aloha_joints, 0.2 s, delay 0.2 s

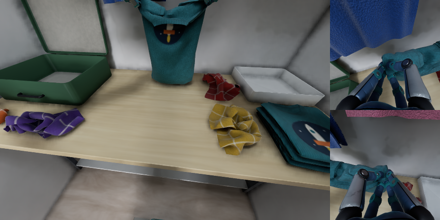R joints 85 34 -76 74 -147 52 27, 718 -90 1156, 88 12 -46, -22 -75 -63, 5, tips 0 -13 119, 11 0 129, 0 6 128, -1 0 126. L joints 75 42 -64 78 -145 47 1, 726 164 1153, 87 -17 -46, 10 -86 50, 3, tips 0 13 118, 5 0 127, 0 -4 127, -5 0 122. Torso joints 544. Base. Head 5 42. Camera 160 7 1145, 74 7 -67, 9 -100 0
[1.304, 0.730, -1.115, 1.353, -2.532, 0.820, 0.024, 0.03, 0.000, 0.013, 0.118, 0.005, 0.000, 0.127, 0.000, -0.004, 0.127, -0.005, 0.000, 0.122, 1.482, 0.585, -1.334, 1.290, -2.565, 0.906, 0.477, 0.04, 0.000, -0.013, 0.119, 0.011, 0.000, 0.129, 0.000, 0.006, 0.128, -0.001, 0.000, 0.126, 0.544, 0.000, 0.000, 0.000, 0.089, 0.732]

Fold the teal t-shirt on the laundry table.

[1.259, 0.767, -1.132, 1.488, -2.504, 0.930, 0.061, 0.00, 0.000, -0.003, 0.107, -0.042, 0.000, 0.084, 0.000, 0.043, 0.084, 0.030, 0.000, 0.088, 1.460, 0.616, -1.372, 1.429, -2.524, 1.003, 0.529, 0.00, 0.000, 0.004, 0.107, -0.042, 0.000, 0.083, 0.000, -0.043, 0.082, 0.041, 0.000, 0.085, 0.543, 0.000, 0.000, 0.001, 0.088, 0.730]
